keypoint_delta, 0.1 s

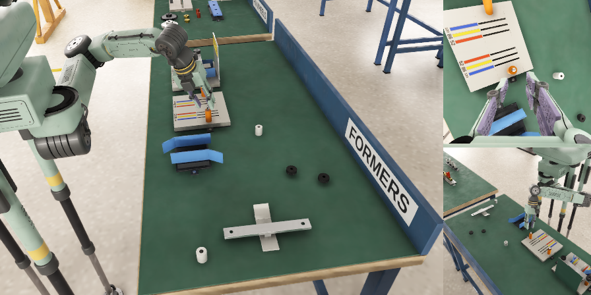R -78 572 948, 28 93 25, 95 -23 -21, 35. Base. Camera 687, -2 63 78, 100 4 0

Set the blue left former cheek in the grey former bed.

R496498489500506475500498507
